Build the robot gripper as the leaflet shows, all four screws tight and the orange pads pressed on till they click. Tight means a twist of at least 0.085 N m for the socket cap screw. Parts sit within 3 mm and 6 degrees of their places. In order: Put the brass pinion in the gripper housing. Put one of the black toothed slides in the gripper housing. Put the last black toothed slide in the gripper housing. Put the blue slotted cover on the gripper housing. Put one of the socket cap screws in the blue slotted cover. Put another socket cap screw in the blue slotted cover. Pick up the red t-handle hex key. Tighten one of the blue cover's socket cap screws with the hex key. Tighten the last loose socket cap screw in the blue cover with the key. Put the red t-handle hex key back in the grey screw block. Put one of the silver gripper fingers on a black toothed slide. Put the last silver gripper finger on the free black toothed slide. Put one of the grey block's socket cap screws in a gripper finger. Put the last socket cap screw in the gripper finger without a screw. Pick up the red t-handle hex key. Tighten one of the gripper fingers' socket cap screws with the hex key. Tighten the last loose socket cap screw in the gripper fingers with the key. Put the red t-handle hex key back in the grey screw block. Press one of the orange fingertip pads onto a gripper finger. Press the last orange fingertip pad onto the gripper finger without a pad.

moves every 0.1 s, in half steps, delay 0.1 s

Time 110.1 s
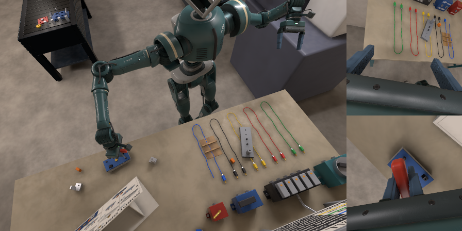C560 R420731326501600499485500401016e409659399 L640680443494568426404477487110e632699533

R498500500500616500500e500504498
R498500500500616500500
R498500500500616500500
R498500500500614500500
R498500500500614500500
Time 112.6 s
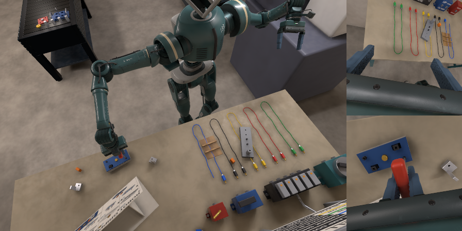C560 R419731326501600500590499544016e409657398 L640680443494568427404477487110e632699533

R500494500499410502500
R500500500500390500500e500506498
R500500500502386500500
R500500500500388502500
R500500500500386502500
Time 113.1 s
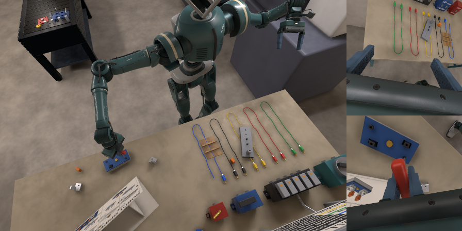C560 R419729326501600500527500596016e409658399 L640680443494568427404477487110e632699533

R500500500500386500500
R500500500500386500500e499506502
R500500500500386500500
R501500498500386500500
R500500500500386502500
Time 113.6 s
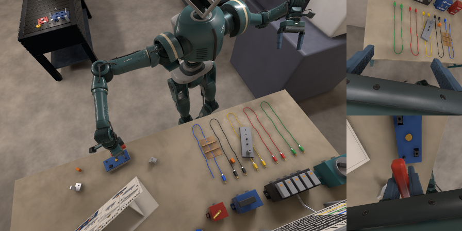C560 R419729326501600500440501580016e409658399 L640680443494568426404477487110e632699533

R500500500498386500500
R500498500498386500500e498504500
R502498500500386500500
R502500500500386502500
R500502500500386502500
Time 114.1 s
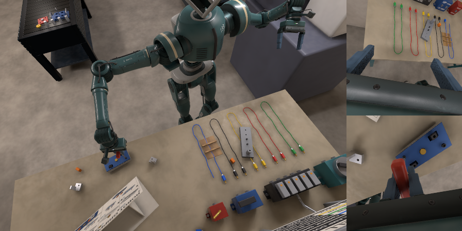C560 R419729326501600500402500479016e409658399 L640680443494568426404477487110e632699533

R500500500500386500500e500506498
R500500500500386500500
R500500500500386500500
R500500502500386502500
R500498500500386502500
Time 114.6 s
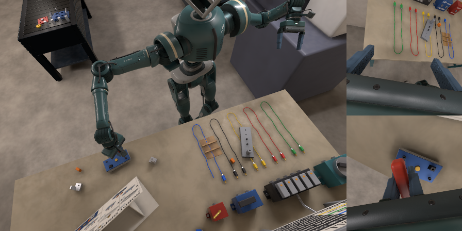C560 R419730326501600500467500406016e409658399 L640680443494568426404477487110e632699533

R500498500500386500500e499506502
R500500500500386500500
R500500500500386500500
R500500502500386502500
R500500502500394502500
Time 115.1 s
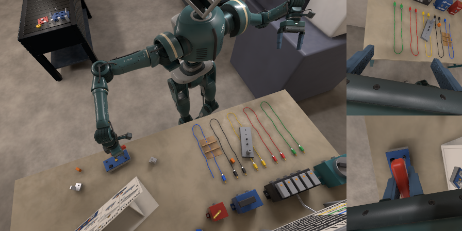C560 R419729326501600499563499423016e409659399 L640680443494568426404477487110e632699533

R500504500500430500500
R498508500500472500500
R500508500
R500506500500508500500
R500502500500546500500e500506498
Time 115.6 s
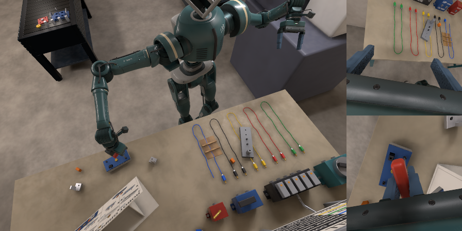C560 R420731326500600500589499454016e409658399 L640680443494568426404477487110e632699533

R500502500500588500500
R500502500500610500500
R498502500500614500500
R498502499500614500500
R498502499500614500500e500502500
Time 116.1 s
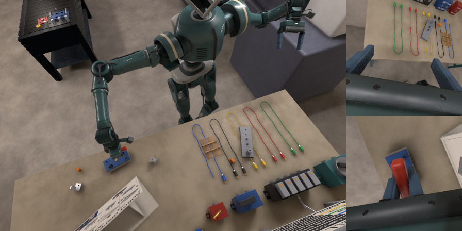C560 R420731326501600499527499404016e409658399 L640680443494568426404477487110e632699533

R498502500500616500500
R498502500500616500500
R498502500500614500500
R498502500502614500500e500502500
R498502500502616500500
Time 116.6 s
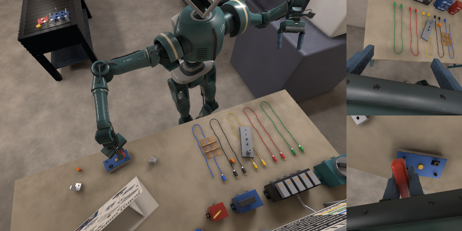C560 R420731326501600499431500428016e409658399 L640680443494568426404477487110e632699533

R498502500502616500500
R498502500500616500500
R498502500500614502500e500506498
R498502500502614500500
R498502500502616500500
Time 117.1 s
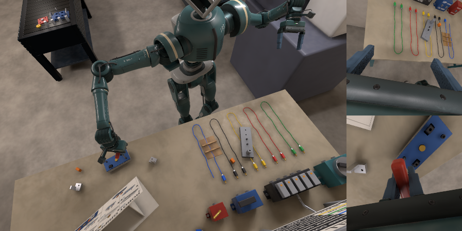C560 R419731326501600499402501522016e409658399 L640680443494568426404477487110e632699533

R498502500500614500500
R498502500500608502500
R498502500500570500500
hold
R500502500500504502500
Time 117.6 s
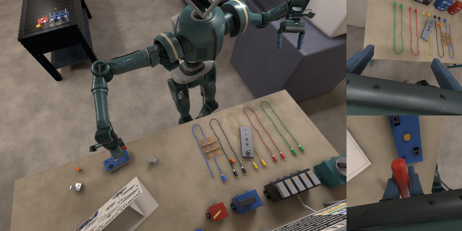C560 R419731326501600499448501586016e409658399 L640680443494568426404477487110e632699533

hold
hold
R498502500500520500500
R498502500500540500500
R498502500500552500500
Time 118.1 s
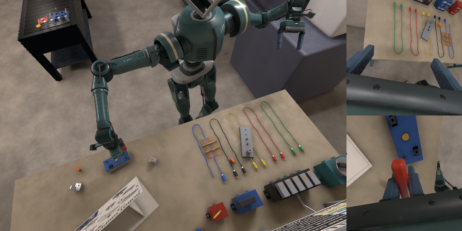C560 R419731326501600499458501591016e409657399 L640680443494568426404477487110e632699533

R498502500502552500500
R498502500502552500500e500508498
R500502500500550500500
R500502500500550502500
R500500500500550500500
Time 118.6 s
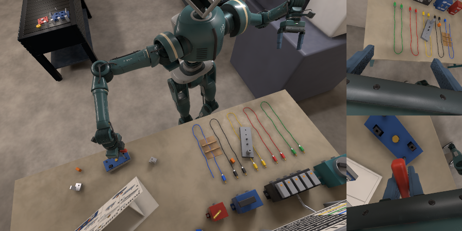C560 R419731326501600499499501600016e409658399 L640680443494568426404477487110e632699533

R498498500500552500500
R498498500500552500500
R498498500500550500500
R500498500500550500500
R500498500500552502500
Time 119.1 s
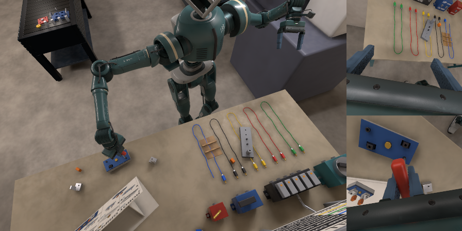C560 R419731326501600499547500588016e409657399 L640680443494568426404477487110e632699533

R500498500500552502500
R498498500500550500500
R498498500500546500500
R498498500500530500500e499506502
R500498500500512502500
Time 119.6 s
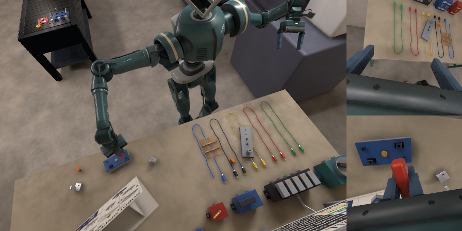C560 R419731326501600500580499560016e410657398 L640680443494568426404477487110e632699533

hold
hold
R498494500500492500500
R500490500500480500500
R500490500499444502500
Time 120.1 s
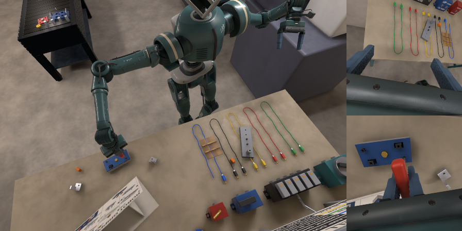C560 R419731326501600500579499561016e409658399 L640680443494568427404477487110e632699533

R502496501499410502500
R500500500500392500500
R500500500502388500500
R500500500500388502500e500506498
R500500500500388502500
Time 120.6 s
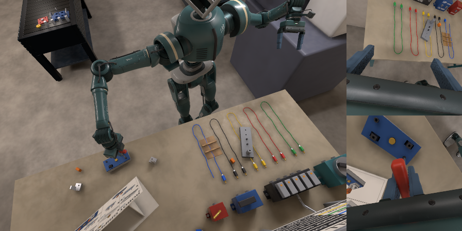C560 R419730326501600500508500600016e409657399 L640680443494568426404477487110e632699533

R500500500500388500500
R500500500500386500500
R501500498498386500500
R502500500500388500500e499506502
R500500500500388500500
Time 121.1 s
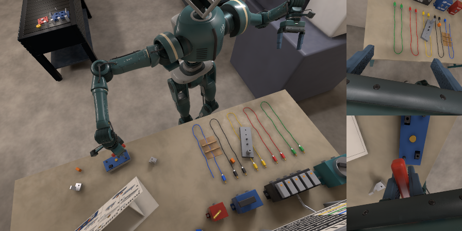C560 R419730326500600499419501559016e409657399 L640680443494568426404477487110e632699533

R500498500500388500500
R500500500500388502500
R500500500500388502500
R500500500500386500500e499506502
R500500500500394500500
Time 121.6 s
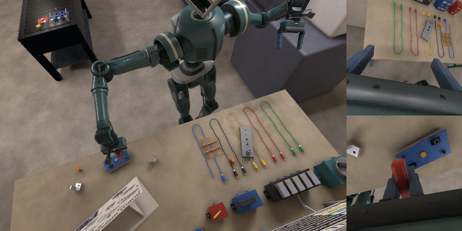C560 R419730326500600500407500463016e409658399 L640680443494568426404477487110e632699533

R500504500500434500500
R500508500500474500500
R500508500
R500506500
hold
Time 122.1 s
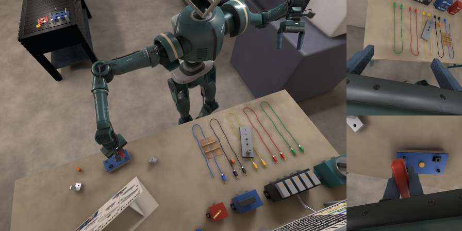C560 R420731326501600499429500430016e409659399 L640680443494568426404477487110e632699533

hold
hold
R500500500500522502500
R500500500500544500500
R498500500500554500500
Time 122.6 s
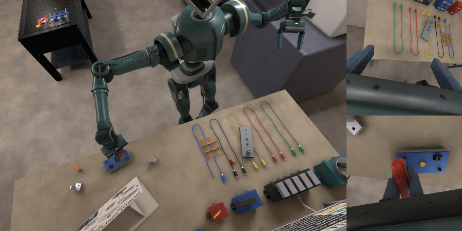C560 R420731326500600499422500437016e409658399 L640680443494568426404477487110e632699533

R498500500500554500500
R498500500500556500500
R498500500500556500500
R500500500500554500500
R500500500502554501500e500506500
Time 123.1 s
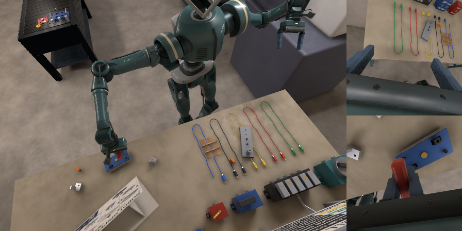C560 R419732326501600499402501482016e409658399 L640680443494568426404477487110e632699533

R500500500502554501500
R498500500500552500500
R499500502500540500500
R500500500500492500500
hold
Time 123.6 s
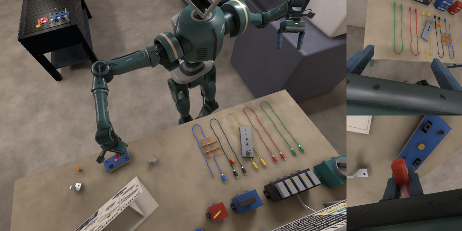C560 R419732326501600499402501521016e409658399 L640680443494568426404477487110e632699533

hold
hold
hold
R500500500500526500500
R500502498500546500500
R500502498500536500500
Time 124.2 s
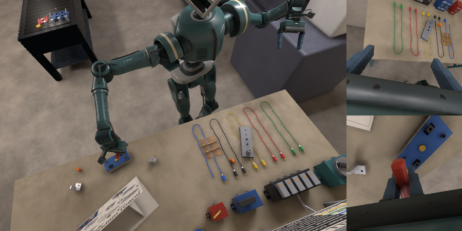C560 R419732326501600499402501518016e409658398 L640680443494568426404477487110e632699533

hold
R500502500500504500500
hold
hold
R500496500500490500500
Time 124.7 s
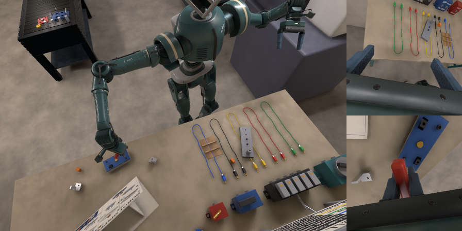C560 R419732325500600500406500533016e410658398 L640680443494568426404477487110e632699533

R500488500500482500500
R498470500500490500500
R496454499
R489466499500476500500
R481486497500442500500e499504502
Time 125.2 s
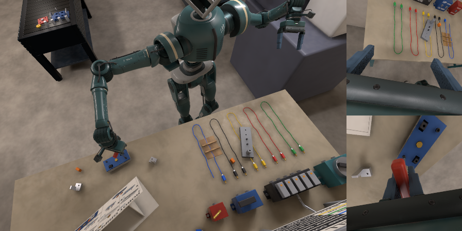C560 R419726325500600500404500527016e409657399 L640680443494568426404477487110e632699533

R472500495500416500500e500510498
R470502495500404500500
R470502495500400500500
R470502495499400502500
R470504495499400502500
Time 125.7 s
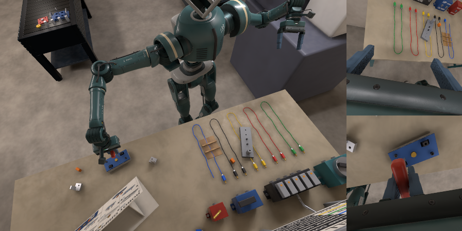C560 R412725324501600500409501458016e409658399 L640680443494568426404477487110e632699533

R470504495500398500500
R470502495500398500500
R470502495500400500500e502510491
R470502495500400502500
R470502495500398502500
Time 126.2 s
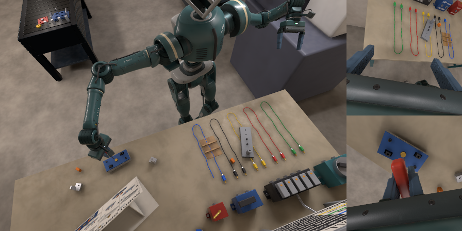C560 R405726323501600500469500405016e410659397 L640680443494568426404477487110e632699533

R470502495500400502500
R470502495500400500500
R472502497500404500500
R474502496500412500500
R479502497498432500500
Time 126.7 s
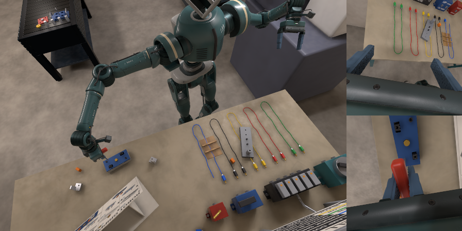C560 R397726321501600500561500421016e411660395 L640680443494568426404477487110e632699533

R485500498498452500500
R492500500500474502500
hold
hold
hold
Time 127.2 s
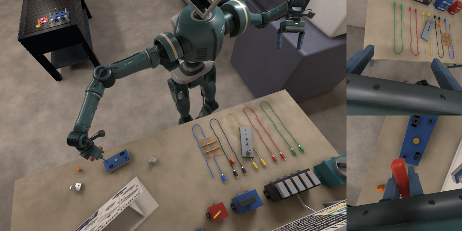C560 R394727321500600500586500449016e412660393 L640680443494568426404477487110e632699533

hold
R500504500
R500508498
R500510498
R500512498
R500512498
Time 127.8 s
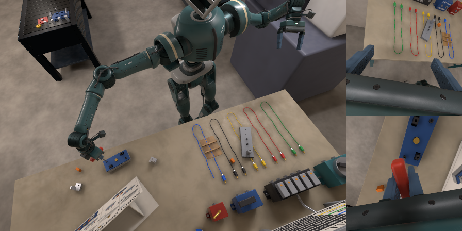C560 R394728321500600500586500449016e412660393 L640680443494568426404477487110e632699533

R501512498
R500510500
R500510500
hold
R500500500
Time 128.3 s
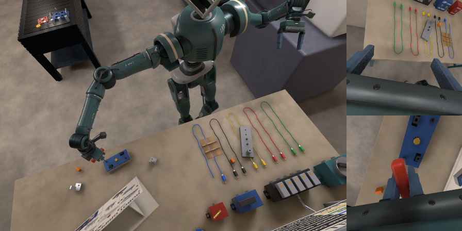C560 R394731321500600500586500449016e412661392 L640680443494568426404477487110e632699533

hold
hold
hold
hold
hold
R500500500500544498500
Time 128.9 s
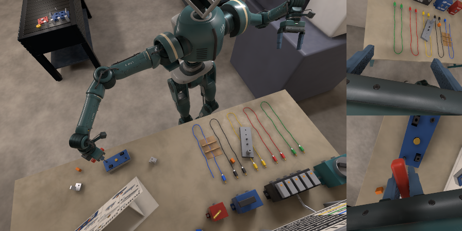C560 R394731321500600500586500449016e412661392 L640680443494568426404477487110e632699533

R500500500500590498500
R500500500500612498500
R500500498500612498500
R500500498500612498500
R500500498500614500500
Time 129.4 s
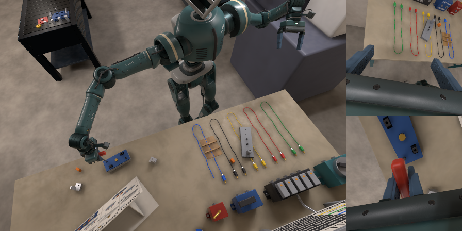C560 R394731320502600500522499403016e412660392 L640680443494568426404477487110e632699533

R500500498500614500500
R500500498500614500500
R500500498500614500500e499502502
R500500500500612500500
R498500500500614500500
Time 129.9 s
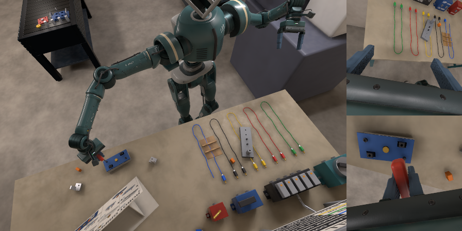C560 R394731320501600500428501430016e413660392 L640680443494568426404477487110e632699533

R498500500500614498500
R498500500500614500500
R500500500500614500500
R500500500500614500500
R500500498500614500500e498506500
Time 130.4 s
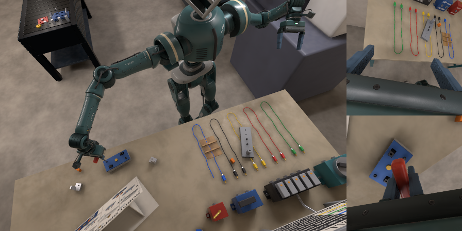C560 R393731320501600499403501525016e413659392 L640680443494568426404477487110e632699533

R500500500501614498500
R500500500500614498500
R500500500500614500500
R500500500500614500500
R500500500500614498500
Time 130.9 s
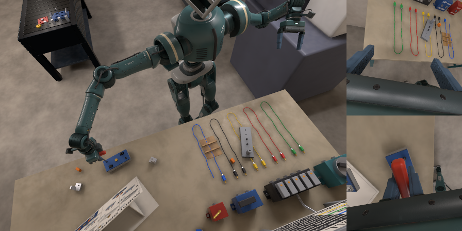C560 R393731321501600499471501596016e412660392 L640680443494568426404477487110e632699533

R500500500500614498500
R500500500501614498500
R500500498501614498500
R500500500500614500500e498502500
R500500500500614500500
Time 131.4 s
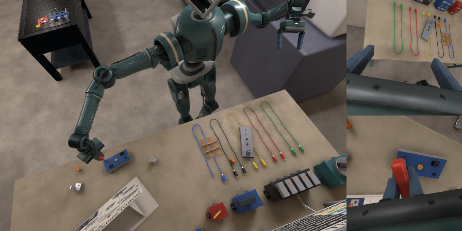C560 R393731321501600500567499574016e413659391 L640680443494568426404477487110e632699533

R500500500500614498500
R500500498500606498500
R500500498500568500500
R500500498500528500500
hold
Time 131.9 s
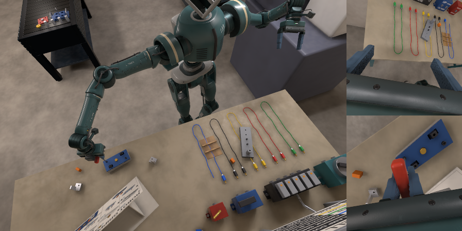C560 R393731321501600500600499503016e413659391 L640680443494568426404477487110e632699533

hold
R500492500498490500500
R500486500499478502500
R500486500498444500500
R500494502498408500500
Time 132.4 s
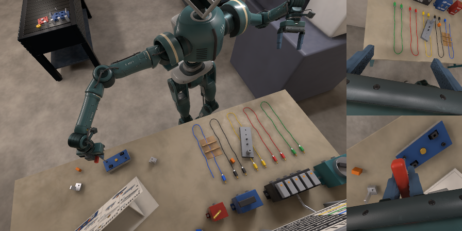C560 R393729320501600499599499513016e413658392 L640680443494568426404477487110e632699533

R498500500500390500500e499508502
R498500500500388502500
R500500498500388502500
R500500500499386502500
R500500500498386500500
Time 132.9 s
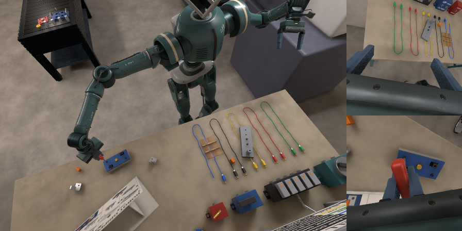C560 R393729321501600500544500590016e412659392 L640680443494568426404477487110e632699533

R500500500498386500500
R500500500500386502500
R500500500500386502500
R500500500500386502500
R500500500498386500500e497506503
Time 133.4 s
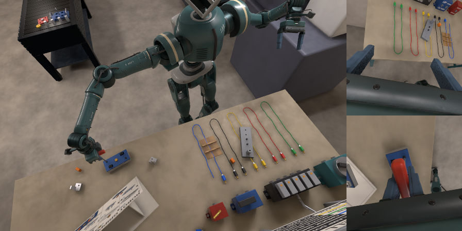C560 R393729321501600500455501589016e412659392 L640680443494568426404477487110e632699533

R500500500498386500500
R500500500498386500500
R500500500500386502500
R502498500500386502500
R502498500500386500500
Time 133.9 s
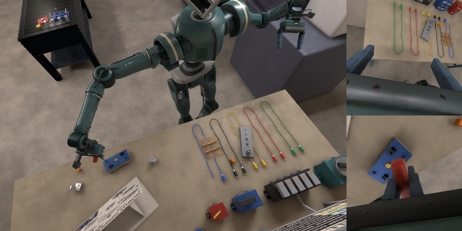C560 R393729321501600499400501498016e412660392 L640680443494568426404477487110e632699533

R500500500498386500500
R500500500498386500500
R500500500500386502500
R500500500500386502500e498508500
R500500500500386500500
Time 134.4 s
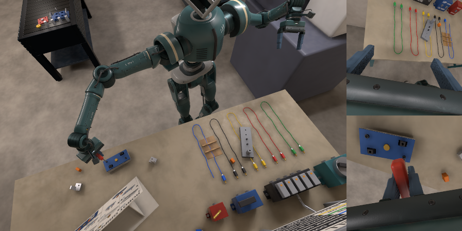C560 R393729320501600500450500413016e412659392 L640680443494568426404477487110e632699533

R500500500500386500500
R500500502500386500500
R502500500498386500500
R500500500498394500500
R500504500500430502500
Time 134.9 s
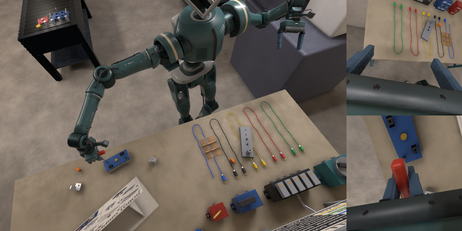C560 R394729320501600499548499412016e412660392 L640680443494568426404477487110e632699533

R498508500
R500508500500496500500
R500506500500508500500
R500502500500546500500
R500502500500588500500
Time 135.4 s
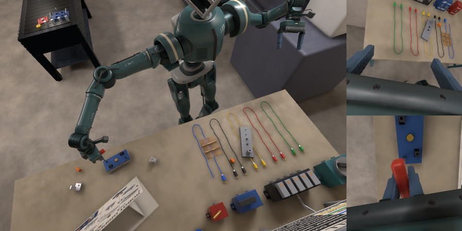C560 R394730321501600500561499421016e412660392 L640680443494568426404477487110e632699533

R500500500500610500500
R498500500500614500500e496506501
R498500500500616498500
R498500499500616498500
R498500500502614500500
